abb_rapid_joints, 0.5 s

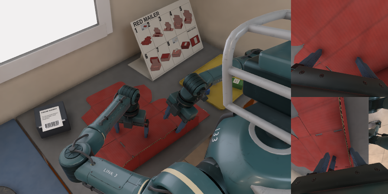R joints 77 37 -83 125 -109 82 -3, 374 -55 78, 19 22 -96, -98 1 -19, 63. L joints 76 23 -86 88 77 -87 15, 478 67 15, 1 -1 -100, -77 -64 0, 108. Torso joints 292. Base. Camera -74 416 836, 57 -44 -69, -61 -79 -1
T_ROB_R: MoveAbsJ [76.7,36.9,-82.7,125.3,-109.2,82.1,-3.2], vmax, fine, tool0;
T_ROB_R: g_MoveTo 63.4;
T_ROB_L: MoveAbsJ [76.1,23.0,-86.5,88.2,77.2,-87.2,15.0], vmax, fine, tool0;
T_ROB_L: g_MoveTo 107.9;
Set_torso [292.4];
Set_base [0.0,0.0,0.0];

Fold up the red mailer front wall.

T_ROB_R: MoveAbsJ [70.5,40.7,-82.8,115.5,-108.6,71.8,-16.6], vmax, fine, tool0;
T_ROB_R: g_MoveTo 49.8;
T_ROB_L: MoveAbsJ [74.7,22.4,-88.0,87.2,75.6,-85.9,14.3], vmax, fine, tool0;
T_ROB_L: g_MoveTo 108.4;
Set_torso [291.0];
Set_base [-0.1,0.0,0.0];
